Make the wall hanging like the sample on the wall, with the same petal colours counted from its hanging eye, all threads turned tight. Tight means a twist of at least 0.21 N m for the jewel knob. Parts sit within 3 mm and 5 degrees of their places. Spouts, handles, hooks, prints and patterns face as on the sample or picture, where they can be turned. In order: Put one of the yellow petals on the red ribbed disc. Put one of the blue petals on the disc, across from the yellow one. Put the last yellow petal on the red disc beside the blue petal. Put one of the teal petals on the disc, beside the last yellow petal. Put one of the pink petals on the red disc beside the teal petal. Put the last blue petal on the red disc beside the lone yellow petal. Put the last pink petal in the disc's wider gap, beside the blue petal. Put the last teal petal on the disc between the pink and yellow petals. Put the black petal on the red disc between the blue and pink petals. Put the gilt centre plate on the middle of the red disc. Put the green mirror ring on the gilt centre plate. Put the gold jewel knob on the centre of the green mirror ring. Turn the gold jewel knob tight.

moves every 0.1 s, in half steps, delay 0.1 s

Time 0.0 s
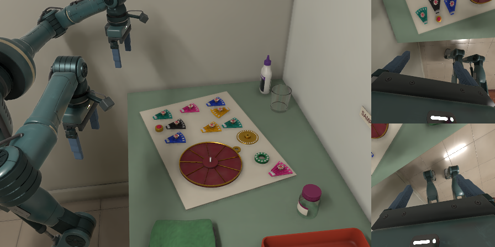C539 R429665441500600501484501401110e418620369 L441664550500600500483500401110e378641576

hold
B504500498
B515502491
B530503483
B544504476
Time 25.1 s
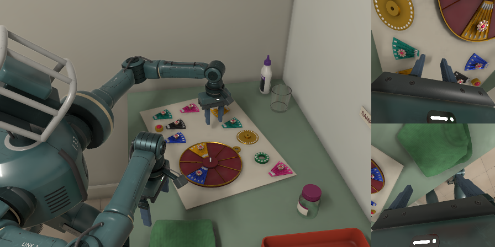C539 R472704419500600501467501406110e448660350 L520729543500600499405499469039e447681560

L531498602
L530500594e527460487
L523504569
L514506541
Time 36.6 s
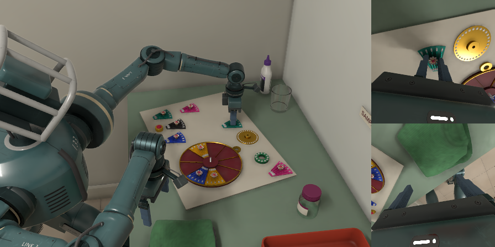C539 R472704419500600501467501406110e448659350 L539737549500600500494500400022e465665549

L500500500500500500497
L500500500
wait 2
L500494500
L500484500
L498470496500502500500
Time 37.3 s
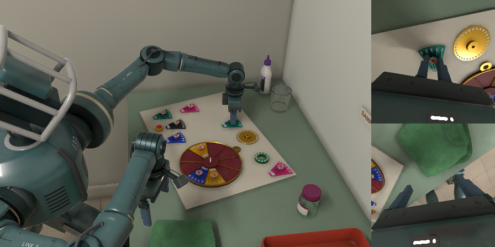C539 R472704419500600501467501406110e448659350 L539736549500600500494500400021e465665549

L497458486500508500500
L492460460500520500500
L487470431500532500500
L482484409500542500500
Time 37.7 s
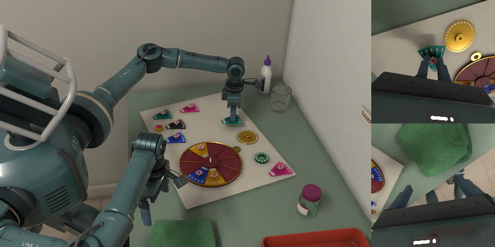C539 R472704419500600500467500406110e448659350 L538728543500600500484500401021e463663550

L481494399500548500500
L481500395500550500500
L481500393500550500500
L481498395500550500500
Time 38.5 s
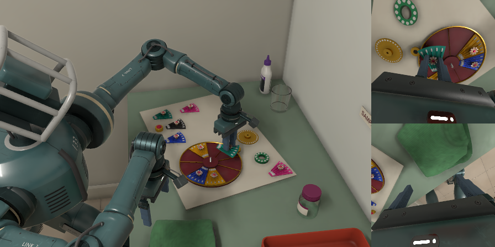C539 R472704419500600500467500406110e448660350 L529727497500600500421500438021e469656543

L484508413500540500500
L491518443500528500500
L495524472498514500500
L498524490498504500500
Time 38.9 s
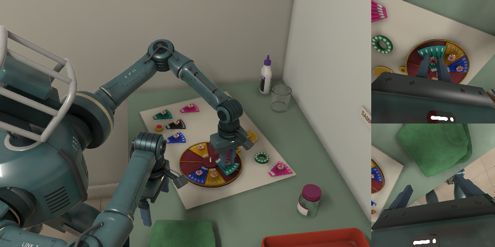C539 R472704419500600500467501406110e448660350 L526730481500600501408500461021e476652533

L500518498
Le500492494
hold
hold
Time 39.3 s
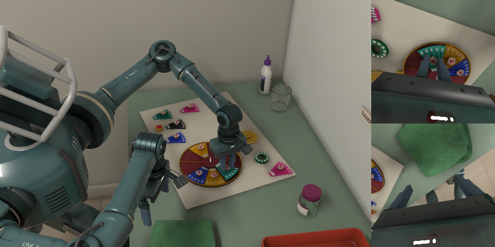C539 R472704419500600500467500406110e448660350 L526733480500600500408500461021e477652532

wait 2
L500502500
L502504500
L502508500500502500500
L500510500
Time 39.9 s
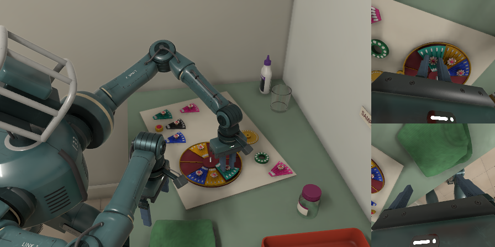C539 R472704419500600501467501406110e448660350 L526733480500600500408500461021e477652532

L500512500
L500510500
L502508500
L500504500500500500518
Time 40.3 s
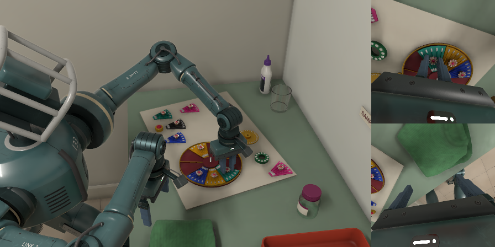C539 R472704419500600501467501406110e448660350 L526735480500600500407500462021e477653532

L500502500
hold
hold
hold
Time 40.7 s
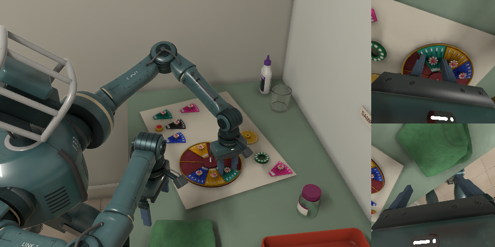C539 R472704419500600501467501406110e448660350 L526736480500600500407500462039e477653531

hold
L500494500
L500486500
L504474500498498500500
L512464501496492498500
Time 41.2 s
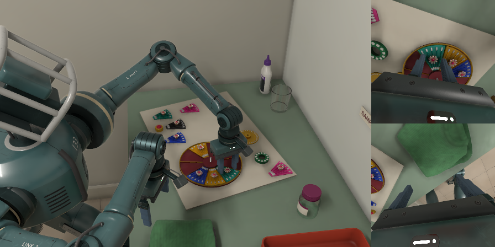C539 R472704419500600501467501406110e448660350 L526734480500600500407500462039e477652532

L538468502492478496500
L566482503486462493500
L586492506484450489500
L598496507483444487500
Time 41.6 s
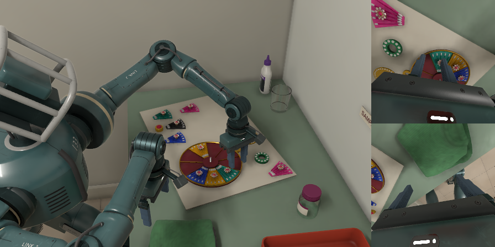C539 R472704419500600501467501406110e448660350 L537728481505600493418500443039e477652531

L602498507483442483500
L604500509485442481500
L604500511489444479500
L596500511491448480500
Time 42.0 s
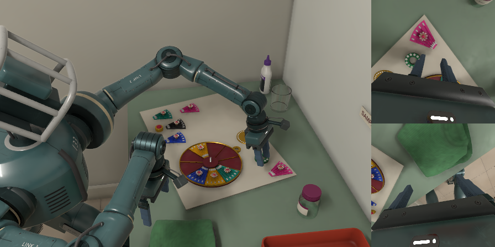C539 R472704419500600500467500406110e448660350 L559728483522597487450500414039e482654525

L572504509493460484500
L544508506496474490500
L520506503500488494500
L506504500
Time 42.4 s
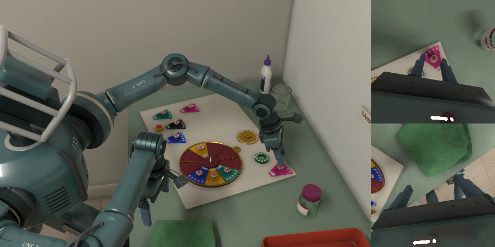C539 R472704419500600500467500406110e448660350 L573729484534594490474500404039e486657518

hold
hold
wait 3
L500506496
L498514494
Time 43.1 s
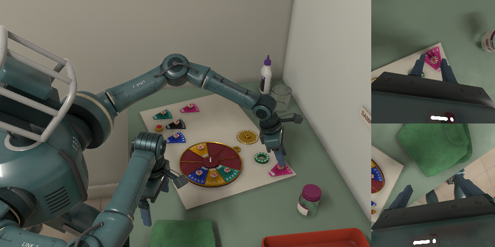C539 R472704419500600501467501406110e448660350 L573730484535593491474500403039e487657518

L498526494e504500490
L498536494500500500497e507498482
L498530496e505494482
L498518500500500500497e503494488
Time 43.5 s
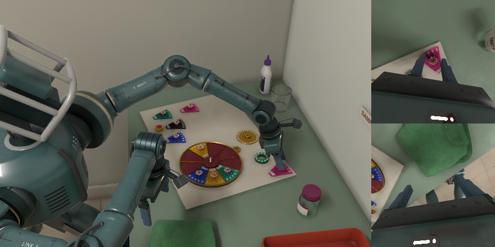C539 R472704419500600500467501406110e448659350 L573735483535593491474500403036e488657515

L500506500
L500502500500500500497
hold
L500500500500500500497
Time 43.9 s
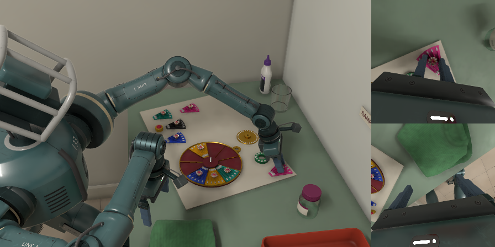C539 R472704419500600500467501406110e448659350 L573737483535593491474500403030e488656514

hold
L500500500500500500497
hold
L500500500500500500497
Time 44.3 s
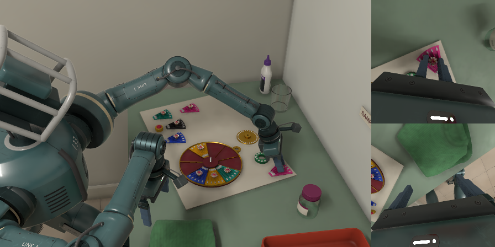C539 R472704419500600501467501406110e448659350 L573737483535593491474500403024e488657514

hold
L500500500500500500497
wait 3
L500494500
L500486500
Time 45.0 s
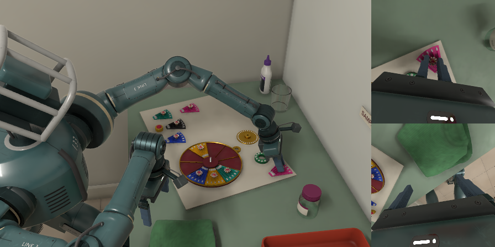C539 R472704419500600501467501406110e448659350 L573737483535593491474500403021e488657514

L496468502500502500500
L488454503500506500500
L466456506500514500500
L439468511500524502500
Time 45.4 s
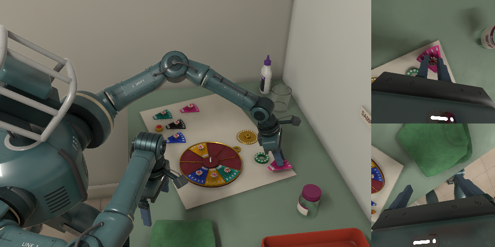C539 R472704419500600501467501406110e448659350 L571730483535593490471500404021e486653516

L421484514500532502500
L413496516500538500500
L411502516500538500500
L409504516500538502500
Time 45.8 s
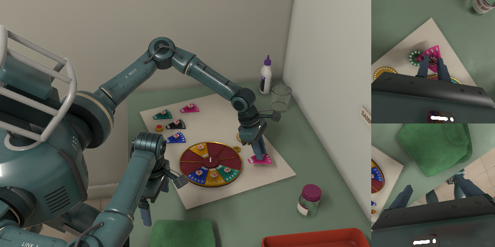C539 R472704419500600501467501406110e448660350 L553726487531593481448500415021e476649531

L411506518500538502500e443522569
L417510518500536500500e447530562
L441518511500526500500
L466526506500514502500
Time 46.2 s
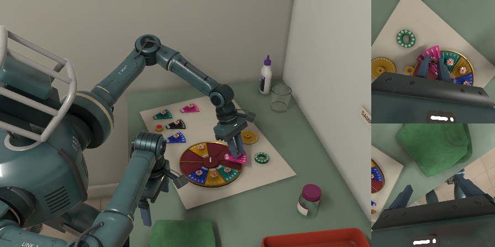C539 R472704419500600501467501406110e448660350 L535727490525593474427500431021e463654546

L484526503500506502500
L496522502
L500514500
hold
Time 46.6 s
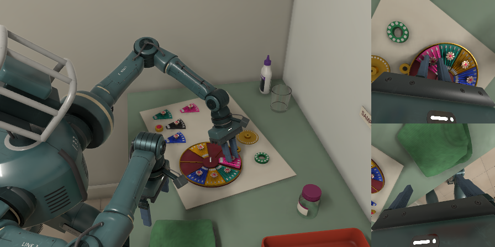C539 R472704419500600501467501406110e448660350 L532732491523593473424500435021e461657549

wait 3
L502500500
L502502502
L502506502
L500510502500498500500
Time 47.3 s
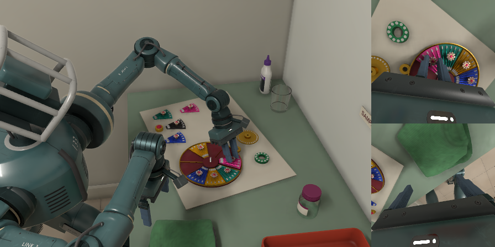C539 R472704419500600501467501406110e448660350 L532733491523593473424500435021e462657549

L500510500
L500508500
L500506500
L500504500500500500518
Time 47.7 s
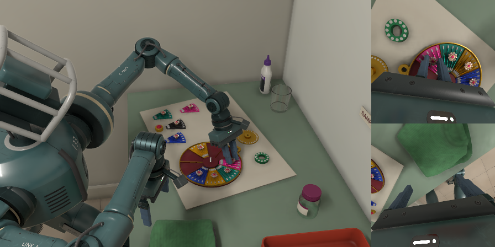C539 R472704419500600501467501406110e448660350 L532735491524593473425500434021e462657549

hold
hold
hold
hold
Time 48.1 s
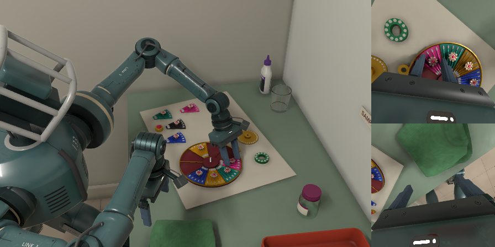C539 R472704419500600501467501406110e448660350 L532735491523593473425500434039e462658549

hold
L500494500
L500486500
L496474504
L488468509502496502500
L467476528506486506500
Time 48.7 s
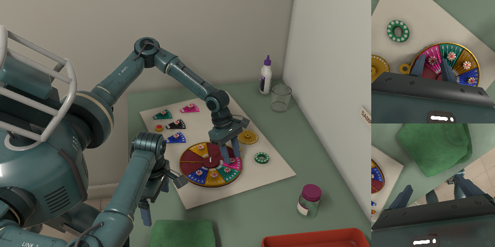C539 R472704419500600501467501406110e448660350 L532732492524593473425500434039e461657550

L446488545510478510500
L438496549510478510500e448584548
L438502547510478510500e454642542
L438504547509476512500e459668522
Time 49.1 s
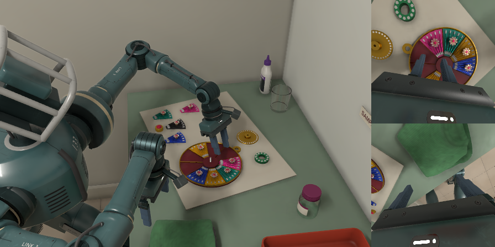C539 R472704419500600501467501406110e448660350 L522728500521596481434500424039e452667557

L427504557509472514500e458656500
L415506570511468519500e446620495
L408506576511466519500e436572501
L408504572509466518500e430534509
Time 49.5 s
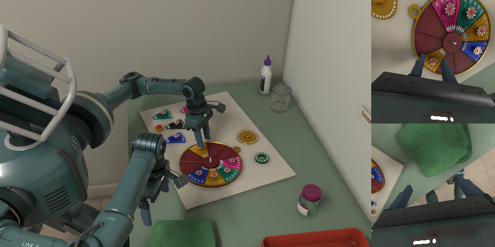C539 R472704419500600501467501406110e448659350 L506728512515598491451499413039e442700559

L413504568509468520500e431512513
L423506560507472518500e435500511
L446508541505480512500e452496508
L471506523504490508500e472492507
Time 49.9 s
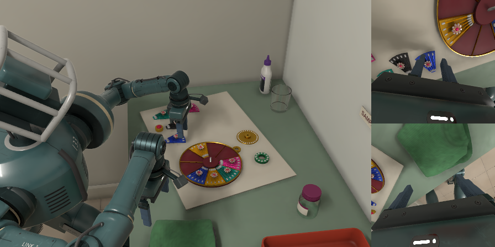C539 R472704419500600501467501406110e448660350 L488729526503600499473500404039e426705561

L487504511502496504500e486488505
L496502504500498502500e494490504
hold
hold
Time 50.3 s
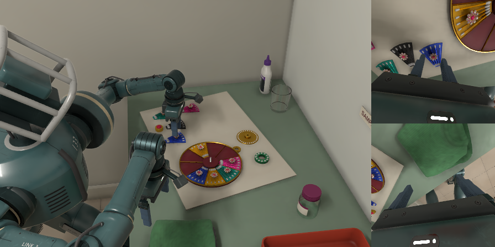C539 R472704419500600501467501406110e448660350 L484730529500600500478500402039e422704562

hold
L500506500
L498512498e492490504
L498522498e488484505
L498528498500500500497e488490503
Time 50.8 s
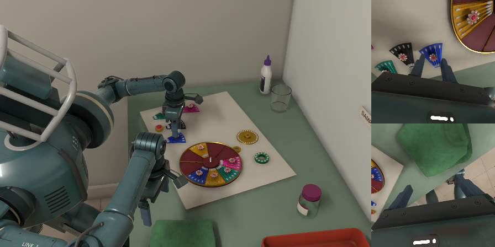C539 R472704419500600500467500406110e448659350 L484731529500600500478500402039e422703562

L500524500
L500514500500500500497
L500506500
L500502500500500500497
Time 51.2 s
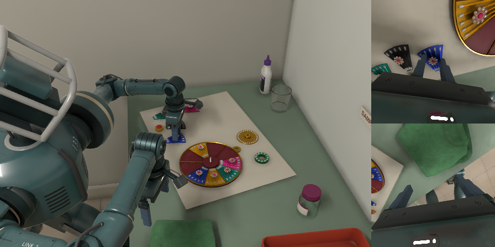C539 R472704419500600501467501406110e448660350 L484736529500600500478500402033e420701562

hold
L500500500500500500497
hold
L500500500500500500497
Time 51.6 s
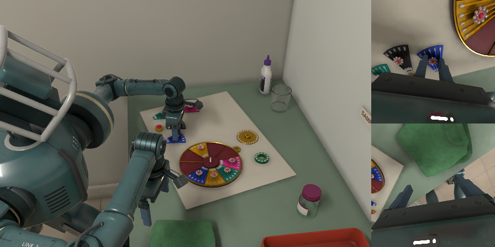C539 R472704419500600501467501406110e448660350 L484736529500600500478500402027e420702562

hold
L500500500500500500497
hold
L500500500500500500497
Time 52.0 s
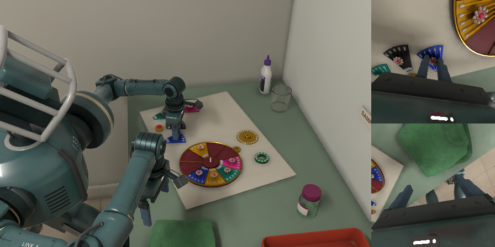C539 R472704419500600501467501406110e448660350 L484736529500600500478500402021e420702562

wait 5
L500494500
L500486500
L502470498500498500500
L510456494500492500500
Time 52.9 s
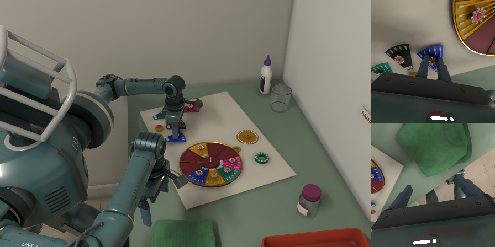C539 R472704419500600500467501406110e448660350 L484734529500600500478500402021e420701562

L529458485500476500500
L549470474500458500500
L566486467500446500500
L574494463500440500500
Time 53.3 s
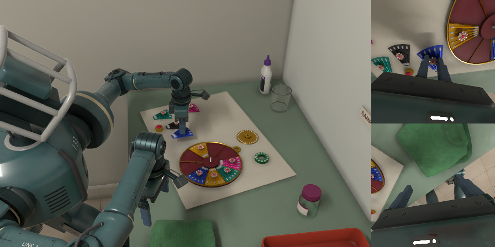C539 R472704419500600500467500406110e448660350 L492726525500600500501500400021e429696563

L576498462500438500500
L576500462500438498500
L574502461500438498500
L568506465500444500500
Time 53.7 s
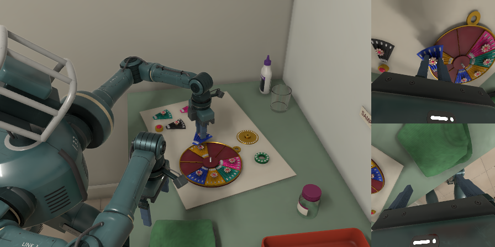C539 R472704419500600500467500406110e448659350 L508726516500600500546500411021e446681561

L549516474500460500500
L529524485500476498500
L512524495
L504520498
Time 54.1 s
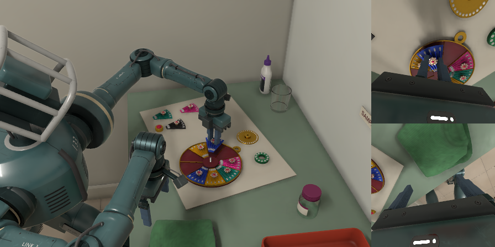C539 R472704419500600500467500406110e448659350 L518730511500600500568501427021e456671556

L500512500
hold
hold
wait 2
L502502500
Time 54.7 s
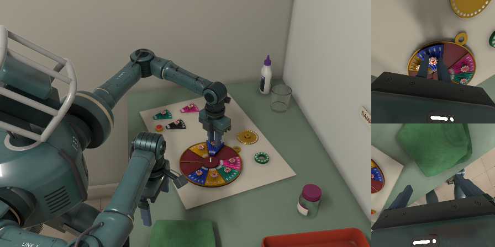C539 R472704419500600501467501406110e448660350 L518732511500600500568500427021e456671555

L502504500
L502508500
L502512498
L502514498
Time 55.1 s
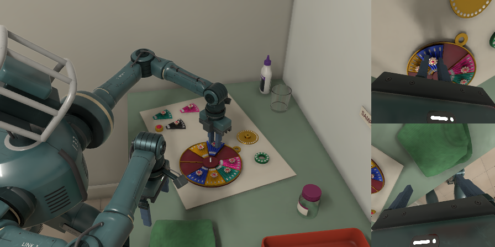C539 R472704419500600501467501406110e448660350 L518733511500600500568500427021e457671555

L500512500
L500508500
L500504500500500500518
hold
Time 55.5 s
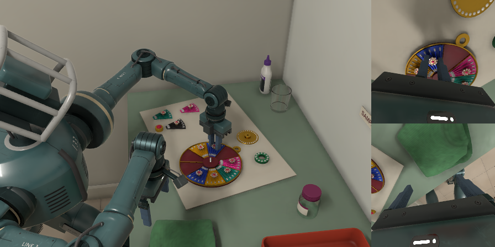C539 R472704419500600501467501406110e448660350 L518736511500600500568500427021e457671555

hold
hold
hold
hold
L500494500
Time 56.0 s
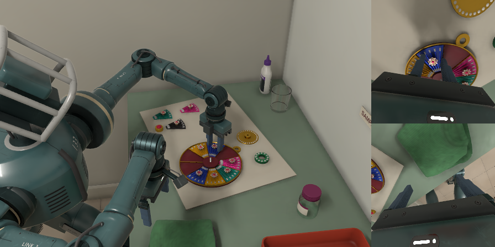C539 R472704419500600501467501406110e448660350 L518736511500600500568500427039e457671555

L500488500
L498476504
L495466514
L486472539
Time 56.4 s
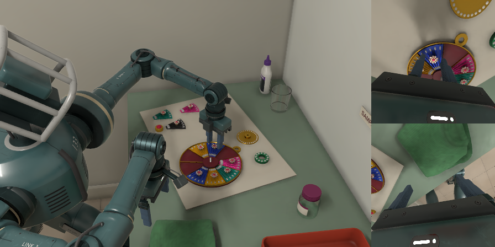C539 R472704419500600501467501406110e448660350 L518732512500600500568500427039e457671555

L479484567
L472494587498500502500
L469500597
L467502603
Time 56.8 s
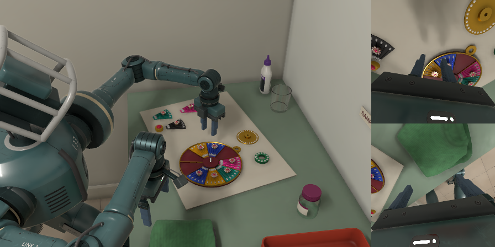C539 R472704419500600501467501406110e448660350 L513728528500600499568500427039e447680560

L467502605
L467502605
L469502603500500500500
L469502603e462518504
